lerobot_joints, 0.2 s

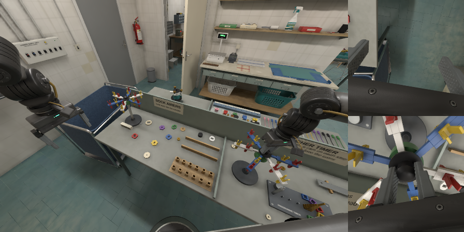R joints 117 74 -124 122 -79 2 138, 377 -480 1125, 0 0 -100, 4 100 0, 27. L joints 134 47 -126 119 -75 24 -151, 449 353 1270, 0 0 -100, -81 59 0, 110. Torso joints 926. Base. Camera 132 -8 1627, 72 -7 -69, -10 -99 0
{"right_j1.pos": 117.0, "right_j2.pos": 74.4, "right_j3.pos": -124.3, "right_j4.pos": 121.7, "right_j5.pos": -79.3, "right_j6.pos": 1.5, "right_j7.pos": 137.9, "right_grip.pos": 24, "left_j1.pos": 134.4, "left_j2.pos": 47.3, "left_j3.pos": -126.2, "left_j4.pos": 119.0, "left_j5.pos": -75.1, "left_j6.pos": 24.4, "left_j7.pos": -150.8, "left_grip.pos": 100, "t1.pos": 926.0, "forward.pos": 0.0, "left.pos": 0.0, "turn_left.pos": 0.0}

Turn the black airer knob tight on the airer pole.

{"right_j1.pos": 115.4, "right_j2.pos": 74.5, "right_j3.pos": -122.5, "right_j4.pos": 121.5, "right_j5.pos": -79.8, "right_j6.pos": 1.4, "right_j7.pos": 163.4, "right_grip.pos": 0, "left_j1.pos": 134.4, "left_j2.pos": 47.3, "left_j3.pos": -126.2, "left_j4.pos": 118.9, "left_j5.pos": -75.1, "left_j6.pos": 24.4, "left_j7.pos": -150.8, "left_grip.pos": 100, "t1.pos": 926.0, "forward.pos": 0.0, "left.pos": 0.0, "turn_left.pos": 0.0}
